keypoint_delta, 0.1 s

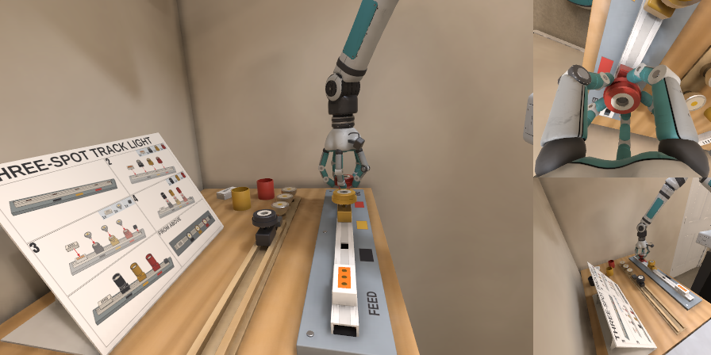R 199 231 792, 0 100 0, -69 0 72, 49, tips 0 -33 145, 30 -16 145, 25 22 145, -13 29 145, -32 -5 145. Base. Camera 318, -2 25 97, 100 8 0

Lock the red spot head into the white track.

R500500499492501513505500490t500499500i499500500m500499500r501500500l500501500
